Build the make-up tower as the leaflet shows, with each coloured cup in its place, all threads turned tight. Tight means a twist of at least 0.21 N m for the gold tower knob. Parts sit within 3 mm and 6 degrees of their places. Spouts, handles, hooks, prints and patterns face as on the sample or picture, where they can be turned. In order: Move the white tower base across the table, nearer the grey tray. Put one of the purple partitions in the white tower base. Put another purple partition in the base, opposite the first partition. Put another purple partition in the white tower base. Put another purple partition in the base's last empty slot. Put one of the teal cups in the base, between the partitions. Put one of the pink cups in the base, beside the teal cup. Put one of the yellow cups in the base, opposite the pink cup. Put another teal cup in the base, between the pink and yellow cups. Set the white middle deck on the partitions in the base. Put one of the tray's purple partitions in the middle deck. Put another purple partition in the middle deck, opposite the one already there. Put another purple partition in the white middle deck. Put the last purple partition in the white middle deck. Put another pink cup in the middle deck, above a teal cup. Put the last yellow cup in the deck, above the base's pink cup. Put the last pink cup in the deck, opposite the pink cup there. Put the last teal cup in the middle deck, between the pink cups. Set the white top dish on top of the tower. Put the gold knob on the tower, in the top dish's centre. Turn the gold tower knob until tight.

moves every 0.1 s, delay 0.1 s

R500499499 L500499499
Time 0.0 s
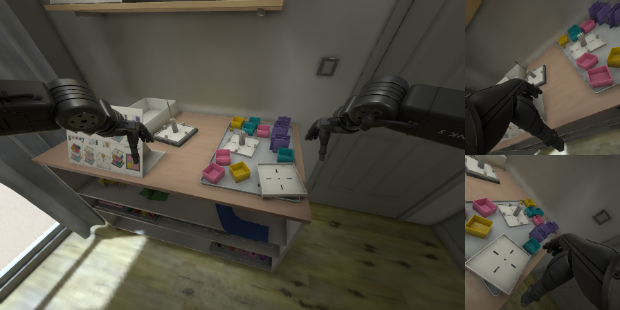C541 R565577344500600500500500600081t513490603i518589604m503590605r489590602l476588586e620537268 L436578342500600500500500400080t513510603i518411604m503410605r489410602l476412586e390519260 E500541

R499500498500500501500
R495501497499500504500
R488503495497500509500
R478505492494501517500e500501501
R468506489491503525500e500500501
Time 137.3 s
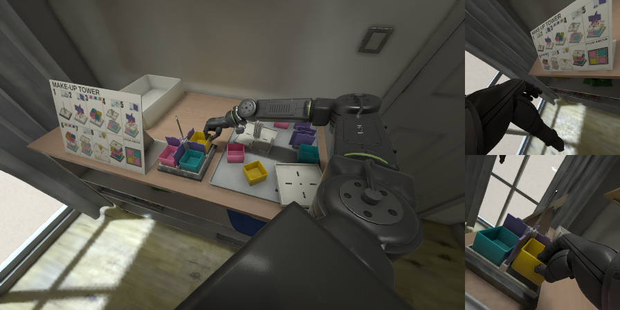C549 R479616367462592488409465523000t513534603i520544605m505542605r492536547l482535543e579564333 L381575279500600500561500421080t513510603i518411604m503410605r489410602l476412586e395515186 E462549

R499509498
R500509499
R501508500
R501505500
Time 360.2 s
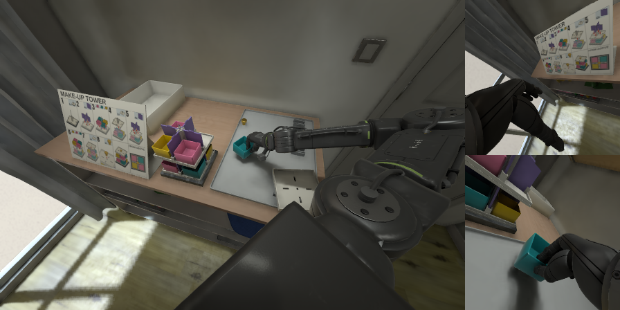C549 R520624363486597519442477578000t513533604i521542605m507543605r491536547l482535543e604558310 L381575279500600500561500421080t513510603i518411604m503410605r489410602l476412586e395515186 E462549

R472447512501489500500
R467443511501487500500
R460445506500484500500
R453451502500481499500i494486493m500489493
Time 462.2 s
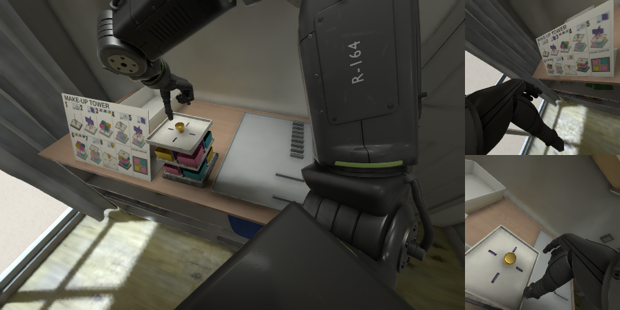C549 R464569350500600499542501591049t513497605i513581605m505537562r492534555l482533550e524497311 L381575279500600500561500421080t513510603i518411604m503410605r489410602l476412586e396515186 E462549

done
